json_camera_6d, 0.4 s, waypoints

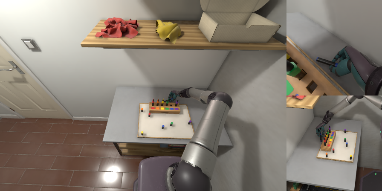R 251 38 1069, -35 70 63, -29 -72 63, 5, tips 16 32 124, 16 60 124, 6 44 66, -9 41 59, -21 40 53. Base. Camera 868, 0 -65 -76
{"arm": {"position": [0.251, 0.038, 1.069], "rotation": [-0.891, -0.040, -0.452, -0.289, -0.718, 0.633], "gripper": 0.005, "thumb": [0.016, 0.032, 0.124], "index": [0.016, 0.060, 0.124], "middle": [0.006, 0.044, 0.066], "ring": [-0.009, 0.041, 0.059], "little": [-0.021, 0.040, 0.053]}, "base": [0.000, 0.000, 0.000]}

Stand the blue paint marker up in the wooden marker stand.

{"arm": {"position": [0.250, 0.014, 1.030], "rotation": [-0.946, 0.318, -0.059, -0.286, -0.740, 0.609], "gripper": 0.000, "thumb": [0.016, 0.037, 0.122], "index": [0.016, 0.055, 0.123], "middle": [0.006, 0.045, 0.064], "ring": [-0.010, 0.042, 0.057], "little": [-0.021, 0.041, 0.053]}, "base": [0.000, 0.000, 0.000]}
